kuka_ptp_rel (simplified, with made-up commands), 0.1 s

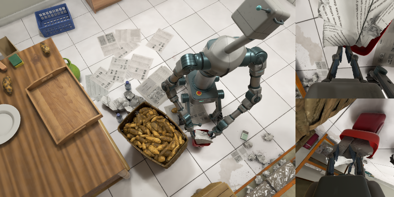R joints 16 22 -35 79 13 -19 137, 442 -140 239, 58 34 -75, -81 33 -48, 34. L joints 53 14 -84 62 -148 37 -13, 463 21 214, 22 -26 -94, -96 -24 -16, 12. Torso joints 88. Base. Camera 867 -582 2075, -41 4 -91, 11 99 -1

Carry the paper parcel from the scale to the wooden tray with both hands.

R: PTP_REL {A1 -0.85, A2 0.67, A3 0.71, A4 2.96, A5 0.00, A6 -1.98, A7 0.09}
R: GRIP(34.1)
L: PTP_REL {A1 0.34, A2 0.99, A3 0.32, A4 2.89, A5 -0.20, A6 2.12, A7 0.87}
